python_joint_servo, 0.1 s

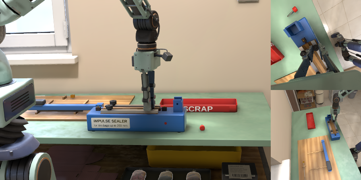R joints 79 51 39 98 -42 47 -97, 356 -401 100, 0 0 -100, -97 23 0, 22. Torso joints 418. Base. Camera -1110 -613 504, 96 17 -23, 16 -99 -5
arm.servo_j([1.379, 0.887, 0.685, 1.708, -0.729, 0.827, -1.690])
arm.gripper.move(0.022)
torso.move(0.418)
base.move(0.000, 0.000, 0.000)

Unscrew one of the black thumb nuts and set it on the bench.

arm.servo_j([1.426, 0.907, 0.748, 1.713, -0.785, 0.849, -1.963])
arm.gripper.move(0.012)
